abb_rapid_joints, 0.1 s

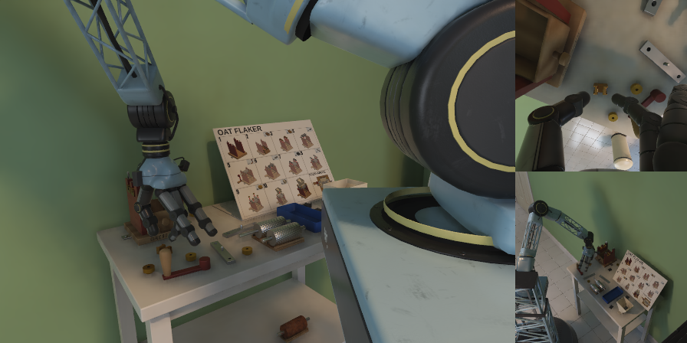R joints 5 51 -50 112 57 46 117, 511 -413 861, 2 1 -100, -90 44 -1, 37, tips 0 -31 175, 30 120 161, 0 29 178, -30 124 157. Torso joints 505. Base. Camera 216 295 1155, 9 -97 -22, -100 -9 -4
MoveAbsJ [5.0,50.7,-50.4,111.9,57.2,46.4,116.9], vmax, fine, tool0;
g_MoveTo 37.2;
Set_thumb [0.0,-31.5,175.4];
Set_index [30.3,120.4,160.8];
Set_middle [0.0,29.0,177.7];
Set_ring [-30.3,124.2,157.3];
Set_torso [505.4];
Set_base [0.0,0.0,0.0];

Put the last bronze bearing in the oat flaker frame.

MoveAbsJ [4.6,50.7,-50.6,112.0,56.9,46.1,116.8], vmax, fine, tool0;
g_MoveTo 36.7;
Set_thumb [0.0,-31.2,175.4];
Set_index [30.3,125.1,156.6];
Set_middle [0.0,28.8,177.6];
Set_ring [-30.3,124.9,156.5];
